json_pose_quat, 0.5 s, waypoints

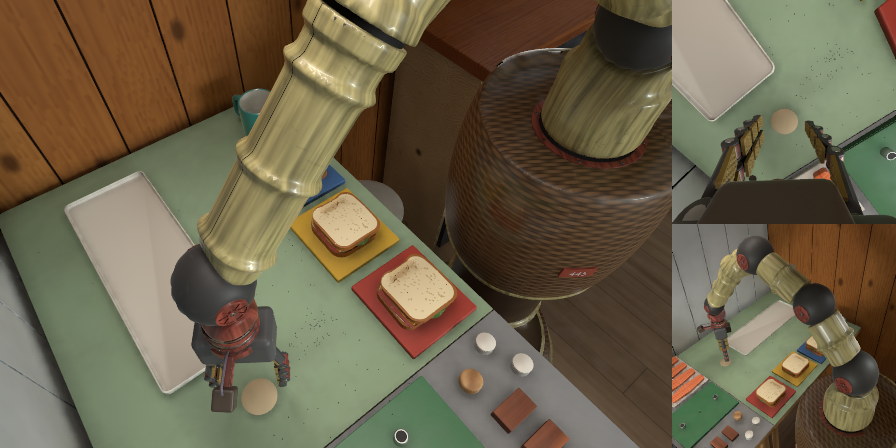R 380 -555 69, 0 0 -100, -1 100 0, 68. Base. Camera 616 -441 759, -59 2 -80, 4 100 0
{"arm": {"position": [0.380, -0.555, 0.069], "rotation": [0.001, -0.003, 1.000, -0.001], "gripper": 0.068}, "base": [0.000, 0.000, 0.000]}

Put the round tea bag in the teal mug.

{"arm": {"position": [0.388, -0.554, 0.043]}}
